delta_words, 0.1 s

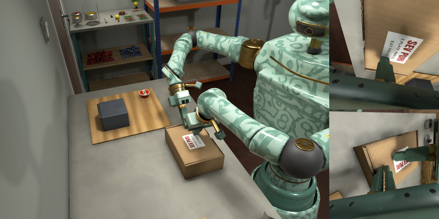R 58 632 789, 21 77 -61, 24 -64 -73, 5. L 91 634 739, -17 90 40, -95 -4 -31, 0. Base. Camera 1575, -2 58 81, 100 4 0

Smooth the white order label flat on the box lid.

R right 1 down 3 near 1 tipaway 0 open 3 L right 5 down 2 near 18 tipaway 0 B500500500
